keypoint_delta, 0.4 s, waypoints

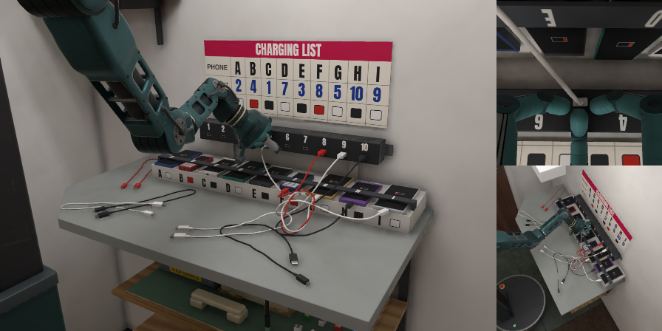R 48 352 1221, 45 55 70, -59 -41 70, 16, tips 0 -21 137, 20 11 136, 4 -2 126. Base. Camera 491, -1 33 95, 100 3 0

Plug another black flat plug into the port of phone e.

R494501491504502494495496504t500501500i498499500m481511510 B500500500
